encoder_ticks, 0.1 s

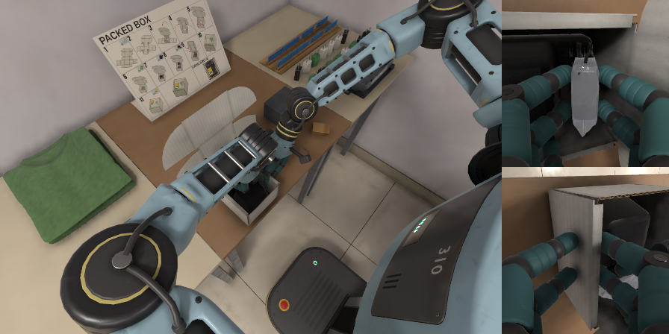R joints 106 40 -131 108 -61 31 135, 436 -61 77, 1 53 -85, 1 85 53, 12, tips 19 -13 131, 19 15 131, -19 15 131, -19 -16 131. L joints 96 12 -113 94 -105 68 88, 491 4 79, 31 5 -95, 95 -1 31, 18, tips 19 17 131, 19 -17 131, -19 -17 131, -19 17 131. Torso joints 696. Base. Camera 242 188 654, 36 -36 -86, -73 -68 -2
3250,2500,563,3281,1353,2399,3583,12,19,-13,131,19,15,131,-19,15,131,-19,-16,131,3144,2183,757,3122,850,2826,3046,18,19,17,131,19,-17,131,-19,-17,131,-19,17,131,696,0,0,2048

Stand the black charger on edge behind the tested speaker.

3249,2500,563,3280,1353,2399,3583,8,19,-11,129,19,9,129,-19,10,129,-19,-10,129,3133,2179,769,3082,892,2831,2995,3,19,2,125,19,8,119,-19,8,119,-19,-9,118,696,0,0,2048
